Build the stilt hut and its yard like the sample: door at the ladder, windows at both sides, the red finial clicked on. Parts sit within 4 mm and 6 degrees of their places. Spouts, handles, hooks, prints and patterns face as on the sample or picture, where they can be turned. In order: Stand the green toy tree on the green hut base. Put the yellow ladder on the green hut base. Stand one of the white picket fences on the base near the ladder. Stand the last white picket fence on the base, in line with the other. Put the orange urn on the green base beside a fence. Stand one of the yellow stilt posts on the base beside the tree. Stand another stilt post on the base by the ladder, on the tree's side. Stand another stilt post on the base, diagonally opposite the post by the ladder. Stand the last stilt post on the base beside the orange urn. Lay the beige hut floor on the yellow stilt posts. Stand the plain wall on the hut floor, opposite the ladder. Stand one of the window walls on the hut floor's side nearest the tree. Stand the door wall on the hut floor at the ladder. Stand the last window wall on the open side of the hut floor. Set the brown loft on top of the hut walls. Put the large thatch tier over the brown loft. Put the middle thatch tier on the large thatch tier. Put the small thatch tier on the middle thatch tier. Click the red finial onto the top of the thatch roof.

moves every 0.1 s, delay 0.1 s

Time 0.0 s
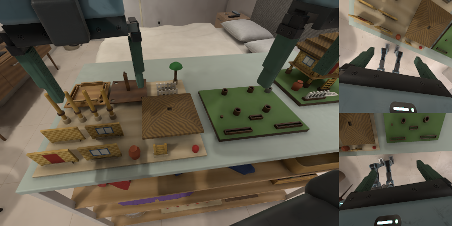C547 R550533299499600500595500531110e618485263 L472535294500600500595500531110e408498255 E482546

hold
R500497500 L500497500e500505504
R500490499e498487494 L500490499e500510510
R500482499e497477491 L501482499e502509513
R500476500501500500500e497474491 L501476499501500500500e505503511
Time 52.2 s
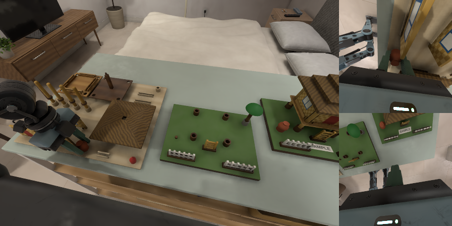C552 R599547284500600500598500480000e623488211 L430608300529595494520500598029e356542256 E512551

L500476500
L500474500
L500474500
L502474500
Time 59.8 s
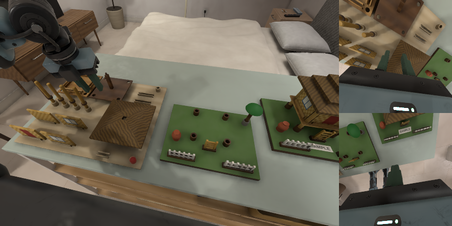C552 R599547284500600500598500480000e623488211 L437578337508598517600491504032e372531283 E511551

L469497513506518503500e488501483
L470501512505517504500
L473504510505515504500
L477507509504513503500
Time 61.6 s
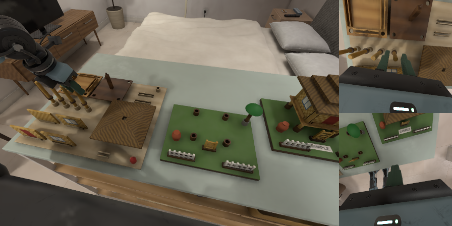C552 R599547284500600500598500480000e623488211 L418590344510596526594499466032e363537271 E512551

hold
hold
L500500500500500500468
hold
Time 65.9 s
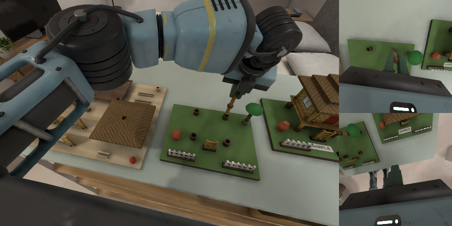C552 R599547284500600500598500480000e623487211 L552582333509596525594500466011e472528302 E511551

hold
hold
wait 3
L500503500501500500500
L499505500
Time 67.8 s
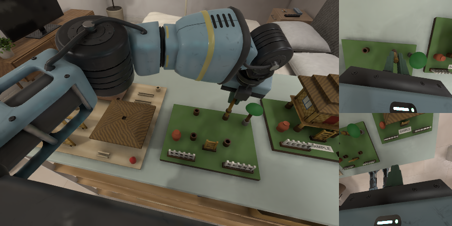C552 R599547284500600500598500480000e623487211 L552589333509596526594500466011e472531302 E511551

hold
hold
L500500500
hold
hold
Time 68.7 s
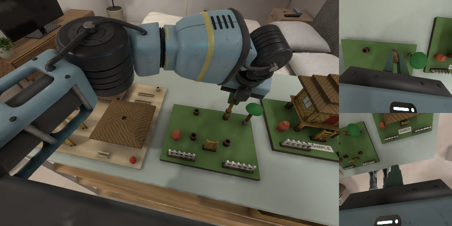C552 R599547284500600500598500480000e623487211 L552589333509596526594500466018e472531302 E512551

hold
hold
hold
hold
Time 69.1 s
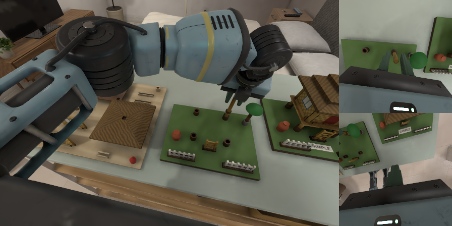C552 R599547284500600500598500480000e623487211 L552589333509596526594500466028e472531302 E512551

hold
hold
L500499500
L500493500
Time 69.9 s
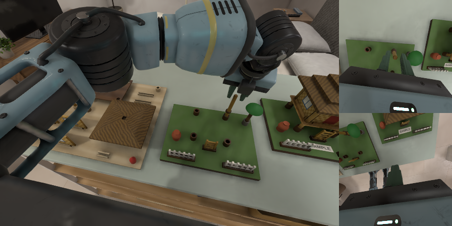C552 R599547284500600500598500480000e623487211 L552580333509596526594500466032e472527302 E512551

L485475502500499500500
L471485503
L458495504500499500500
L450500505499498500500
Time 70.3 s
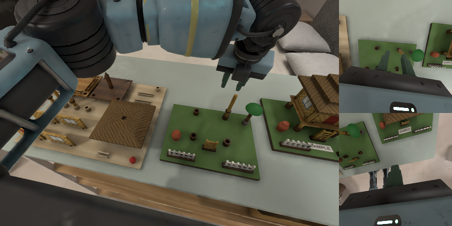C552 R599547284500600500598500480000e623487211 L542573334509596526594500467032e465522304 E511551

L448501505
L448502505500498501500
L448502505
L447502505500499500500
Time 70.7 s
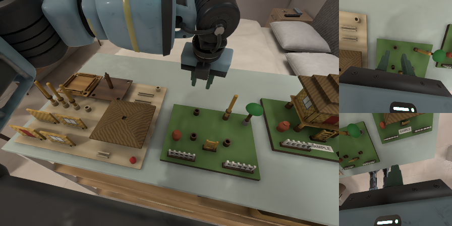C552 R599547284500600500598500480000e623488211 L520573336508596527595500469032e442521309 E512551

L447502505499498500500
L448502505e453500494
L449502505
L449502505500498500500
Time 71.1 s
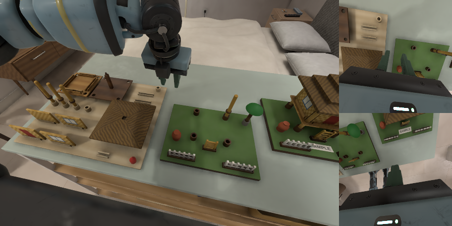C552 R599547284500600500598500480000e623487211 L494574338508596527596500471032e414522307 E512551

L447502505
L447502505500498500500
L448502505
L448502505499498501500e460505478
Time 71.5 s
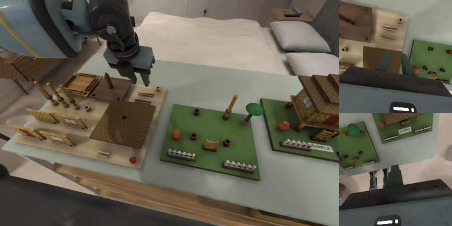C552 R599547284500600500598500480000e623487211 L473575340508596527596499473032e399525302 E512551

L448502505e463503476
L448501505500498500500e464506474
L448502505e467506473
L447502505500499501500e469507472
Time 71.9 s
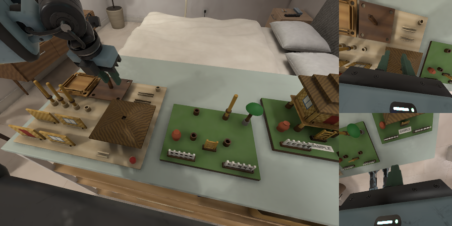C552 R599547284500600500598500480000e623487211 L448575342507596527597499476032e378528288 E511551

L448502505500498501500
L448502505
L448502505500498500500
L449503504
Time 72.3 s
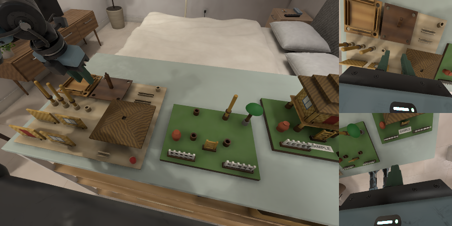C552 R599547284500600500598500480000e623488211 L427576344506596527597500478032e369531279 E511551

L453505504500498500500
L463505504
L474505503
L484503502
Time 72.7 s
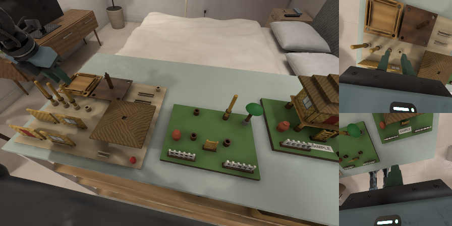C552 R599547284500600500598500480000e623487211 L409578346506596527598499480032e362535269 E512551

L491502501
hold
hold
hold
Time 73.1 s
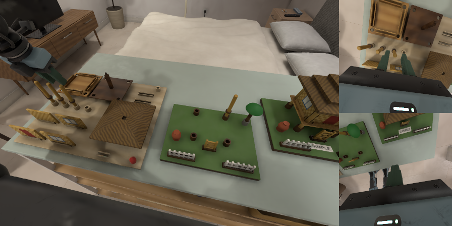C552 R599547284500600500598500480000e623487211 L405579346506596527598499480032e361535267 E512551

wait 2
L500507500
L501514501
L500519501
L500520501
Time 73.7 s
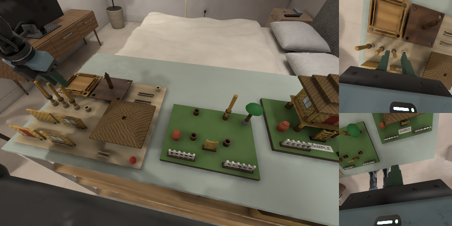C552 R599547284500600500598500480000e623487211 L406583346506596527598500480032e361536267 E512551

L500518500
L500514499
L500508499
L500503500499500501500
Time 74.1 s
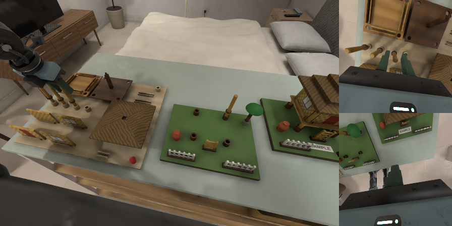C552 R599547284500600500598500480000e623487211 L406590346506596527598500480032e361538267 E512551

hold
L500499500500500500468
L500499500
hold
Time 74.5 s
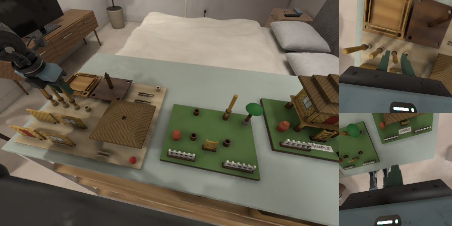C552 R599547284500600500598500480000e623487211 L406590346505596526598500480024e361538267 E511551

hold
hold
hold
L500492500e500495501
L500484500
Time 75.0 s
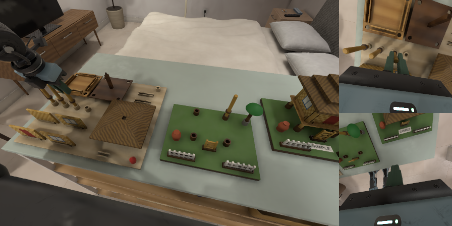C552 R599547284500600500598500480000e623487211 L406590346505596527598500480011e361538267 E511551

L502478500
L504477499
L511477497
L521479495
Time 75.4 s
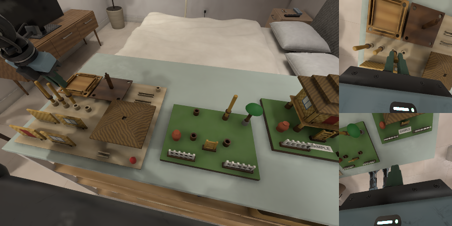C552 R599547284500600500598500480000e623488211 L407581346506596527598500480011e362536267 E511551

L533483491
L543486488e511490516
L548488486e514489519
L549489486e518489523
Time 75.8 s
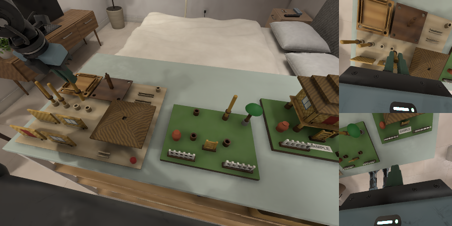C552 R599547284500600500598500480000e623488211 L425573341505596527598500480011e366531275 E512551

L549492486e519489523
L549492486
L549495486
L550497486
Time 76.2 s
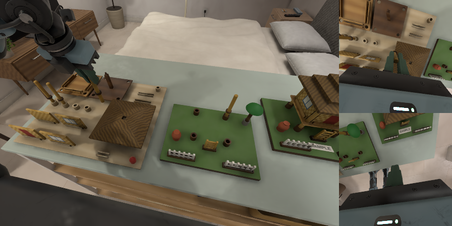C552 R599547284500600500598500480000e623487211 L447569335505596527598500480011e376526286 E512551

L550499486
L550501486e536487525
L549501486
L550500485
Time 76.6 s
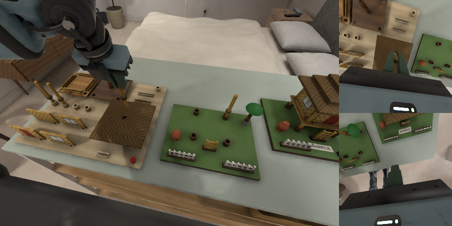C552 R599547284500600500598500480000e623488211 L466569329505596527598501480011e387523294 E512551

L550502485499500500500
L549503486
L549505486e545494515
L549507486e546494512
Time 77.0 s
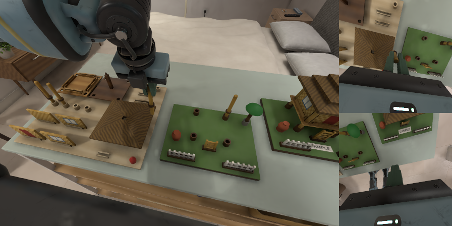C552 R599547284500600500598500480000e623487211 L491571322504597526598501480011e412518305 E511551

L549509486
L549510486
L549511486
L549511486
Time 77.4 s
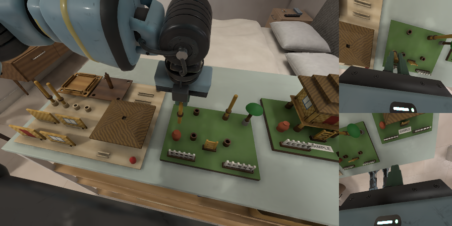C552 R599547284500600500598500480000e623487211 L513575316504596526598501480011e434519309 E512551

L548511486
L548510486
L546510487
L543509488e541504490
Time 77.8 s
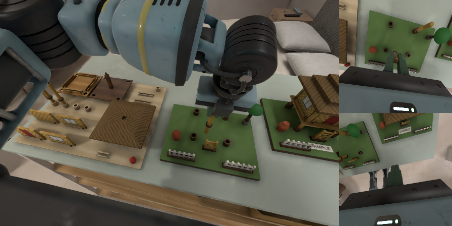C552 R599547284500600500598500480000e623487211 L531579311504597526598501480011e451521308 E512551

L534507490e533503490
L525505492e523503492
L515504495500500499500e514503495
L508501498
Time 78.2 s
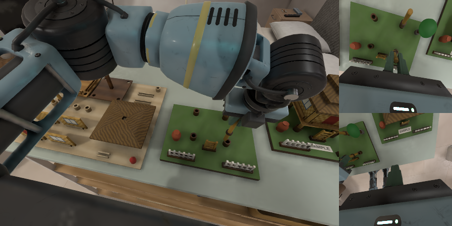C552 R599547284500600500598500480000e623488211 L545582307504596526598501480011e466523304 E512551

L503501500
hold
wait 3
L500501499
L499502498
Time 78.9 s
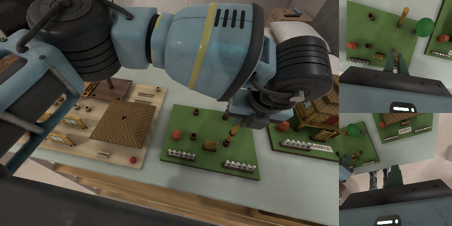C552 R599547284500600500598500480000e623488211 L546583307505596526598500481011e468523303 E511551

L499504498
L499505499
L500506500
L500505500501500500500
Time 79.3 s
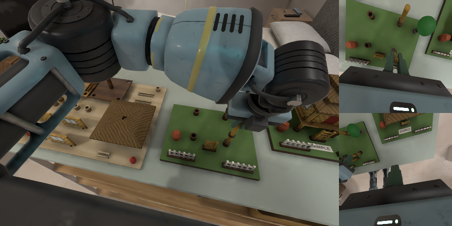C552 R599547284500600500598500480000e623488211 L546584306505596526598500480011e468524303 E512551

L500506500
L500505500
L500505500
L500505500
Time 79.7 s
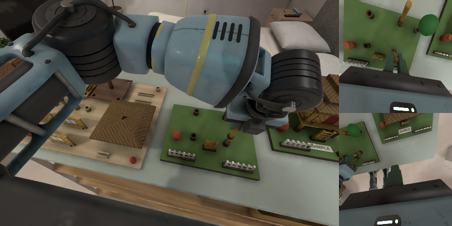C552 R599547284500600500598500480000e623488211 L546587306505596527598500480011e468525303 E512551

L500506500
L500506500
L500504500
L500503500
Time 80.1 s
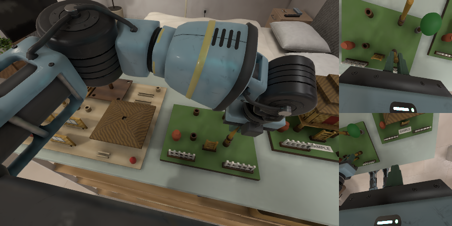C552 R599547284500600500598500480000e623488211 L546589306505596527598500481011e468526303 E511551

hold
L500500500
hold
hold
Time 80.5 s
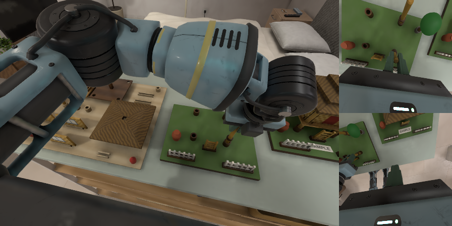C552 R599547284500600500598500480000e623488211 L546589306505596527598500480011e468526303 E511551

hold
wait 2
L500500500500500500517
hold
hold
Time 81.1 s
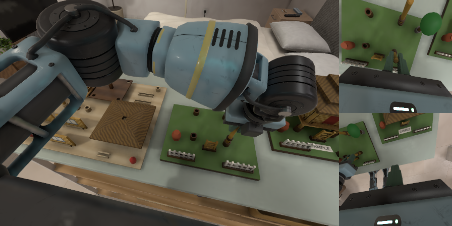C552 R599547284500600500598500480000e623488211 L546589306505596527598500481019e468526303 E511551

hold
hold
hold
hold
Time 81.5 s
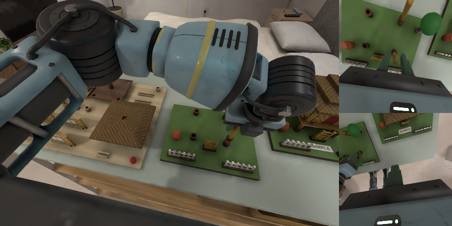C552 R599547284500600500598500480000e623488211 L546589306505596527598500481028e468526303 E512551

hold
hold
hold
L500492500
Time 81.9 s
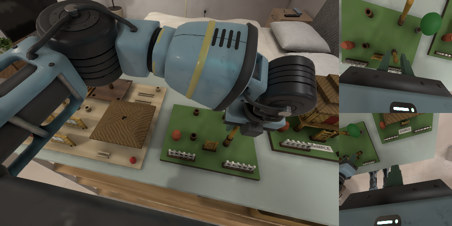C552 R599547284500600500598500480000e623488211 L546589306505596527598500481028e468526303 E512551

L500483500
L500476501
L499472501500500500504
L494472502
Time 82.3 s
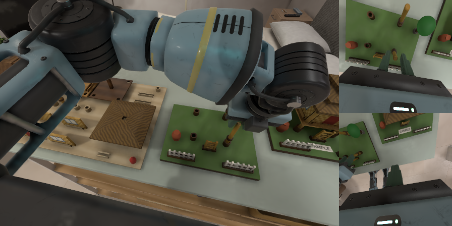C552 R599547284500600500598500480000e623488211 L546582306505596527598500480028e468523303 E512551

L486474504
L472484509500499500500
L459494512500498500500
L452500514
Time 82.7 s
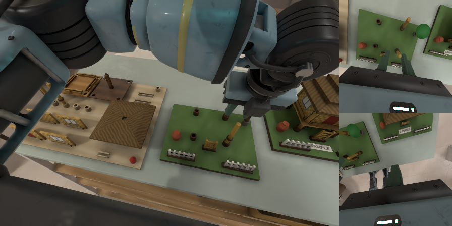C552 R599547284500600500598500480000e623488211 L540572308505596527598500481032e461518304 E511551

L450502515499498501500
L450502515499498501500
L450502514500498500500
L449502514500498500500e449501499
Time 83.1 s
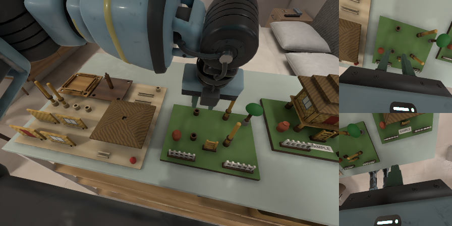C552 R599547284500600500598500480000e623488211 L518572314504596527599500484032e439518308 E512551

L449502515500498501500e449502496
L450501515500498501500e450504493
L450502514500498500500e452506490
L450502514500498500500e451505486
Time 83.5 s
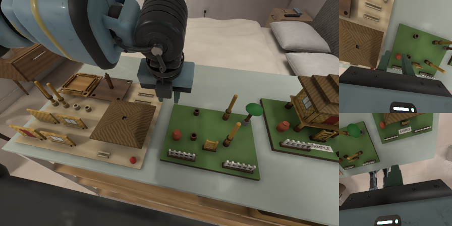C552 R599547284500600500598500480000e623487211 L493573321504596527599500487032e411520306 E511551

L449502515500498500500
L450502515500498501500
L450501515500498501500
L450502515500498500500
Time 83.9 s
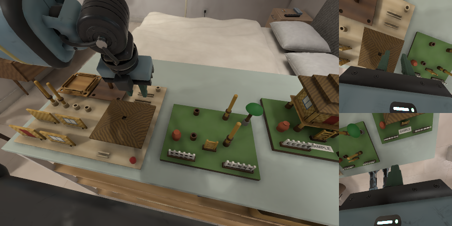C552 R599547284500600500598500480000e623487211 L473573327503596527599500489032e396523300 E511551

L450502515500498500500e464507475
L449502515500498500500e466506473
L450501515500498500500
L449502515500498501500
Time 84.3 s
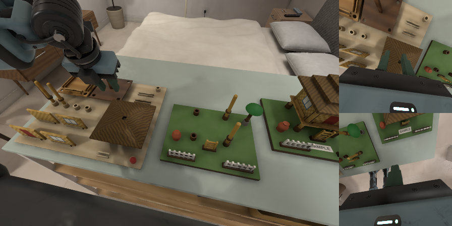C552 R599547284500600500598500480000e623488211 L448575334503596527600499492032e376528286 E512551

L449502514500498501500
L449502514500498500500
L449501515500498500500
L450501515500498501500
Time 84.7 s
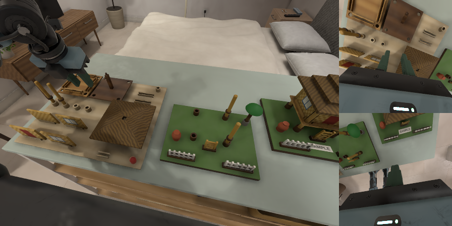C552 R599547284500600500598500480000e623488211 L428576340502596527600500495032e368531277 E511551

L451502515500498501500
L452504514500498500500
L454505513501498500500
L464505510e494501490
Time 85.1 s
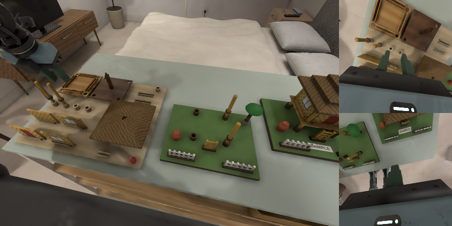C552 R599547284500600500598500480000e623488211 L404577347501596527600500498032e362535268 E511551

L474505507500499500500e496500494
L484503505e498500497
L492503503500499501500e499501499
Le499500500
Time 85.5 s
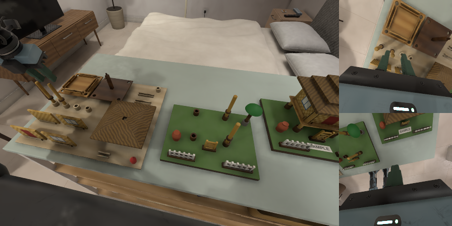C552 R599548284500600500598500480000e623488211 L394579350501596527600499499032e361536266 E511551

L500500500
hold
L500500500
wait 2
L500504499
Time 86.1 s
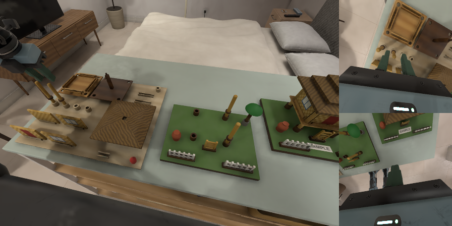C552 R599548284500600500598500480000e623488211 L393579350500596528600500500032e361535266 E512551

L500509498500500499500
L499514498
L499517499
L500517499
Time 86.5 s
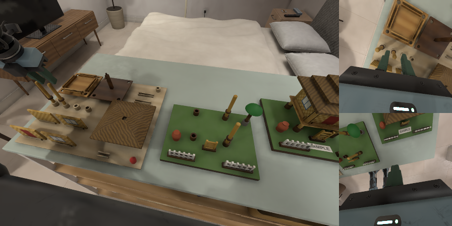C552 R599548284500600500598500480000e623488211 L393584349501596527600499500032e360537265 E511551

L500516499
L500513500
L500510500
L500505500
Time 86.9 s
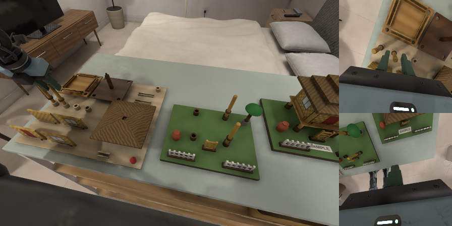C552 R599548284500600500598500480000e623488211 L393590349501596527600499500032e360538265 E511551

hold
hold
L500500500500500500468
hold
